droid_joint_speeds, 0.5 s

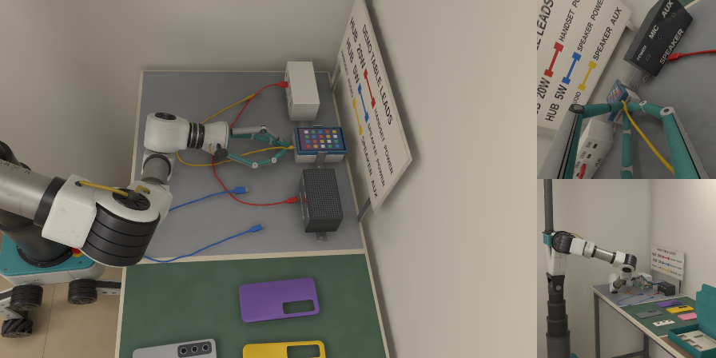R joints 74 24 -126 97 -15 -83 -53, 702 -41 38, 97 -5 -25, -25 2 -97, 1, tips 0 -12 198, 4 3 198, -3 2 199. Torso joints 380. Base. Camera 498 -631 905, 15 50 -85, 99 -14 9

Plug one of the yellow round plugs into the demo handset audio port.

[0.01, 0.00, 0.01, -0.07, 0.01, 0.07, 0.00, 0.79, 0.000, 0.000, 0.000, 0.000, 0.000, 0.000, 0.000, 0.000, 0.000, 0.000, 0.000, 0.000, 0.000]
